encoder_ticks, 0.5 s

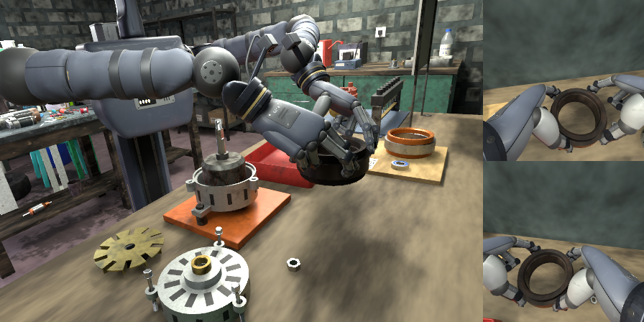R joints 97 18 -99 67 91 -39 58, 701 39 148, -6 54 -84, 99 10 0, 88, tips 5 -3 123, 19 104 124, 4 97 125, -10 43 56, -22 42 51. L joints 104 36 -108 93 60 -50 109, 684 103 146, 23 -50 -84, -91 -43 1, 94, tips 1 5 122, 21 -108 123, 4 -101 124, -10 -43 56, -22 -42 51. Torso joints 607. Camera 1002 -344 345, -75 55 -37, 62 78 -9
3148,2254,923,2814,3082,1608,2705,88,5,-3,123,19,104,124,4,97,125,-10,43,56,-22,42,51,3235,2455,822,3100,2729,1481,3291,94,1,5,122,21,-108,123,4,-101,124,-10,-43,56,-22,-42,51,607

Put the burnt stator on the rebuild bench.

3072,2242,899,2808,3033,1689,2710,73,15,42,121,22,75,127,6,73,123,-10,43,56,-21,42,51,3146,2443,801,3096,2601,1539,3372,80,16,-57,113,21,-68,126,6,-68,121,-10,-43,55,-21,-42,51,606
